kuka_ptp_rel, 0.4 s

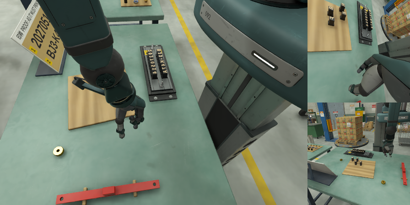R joints 8 58 130 8 142, 326 -26 111, 29 34 -90, -82 -39 -41, 26, tips 15 18 124, 15 76 125, 7 43 74. Torso joints 930. Base. Camera 378 206 555, -29 -52 -80, -90 43 4

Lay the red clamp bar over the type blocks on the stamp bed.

PTP_REL {A1 -3.64, A2 1.14, A3 3.26, A4 -21.38, A5 -35.71}
GRIP(26.7)
